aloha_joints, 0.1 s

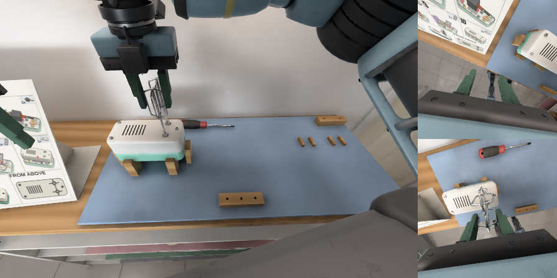R joints 142 8 -90 80 -66 98 -94, 480 13 240, 0 0 -100, -22 -98 0, 38. L joints 153 52 -103 110 -64 98 57, 439 259 230, 0 0 -100, 0 -100 0, 50. Torso joints 406. Base. Head -15 48. Camera 190 -20 429, 65 -17 -74, -26 -97 0
[2.666, 0.915, -1.801, 1.918, -1.118, 1.702, 0.991, 0.46, 2.470, 0.140, -1.575, 1.392, -1.157, 1.702, -1.644, 0.35, 0.406, 0.000, 0.000, 0.000, -0.260, 0.838]

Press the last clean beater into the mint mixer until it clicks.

[2.666, 0.915, -1.801, 1.918, -1.118, 1.702, 0.991, 0.46, 2.470, 0.141, -1.575, 1.393, -1.157, 1.702, -1.643, 0.47, 0.406, 0.000, 0.000, 0.000, -0.260, 0.838]
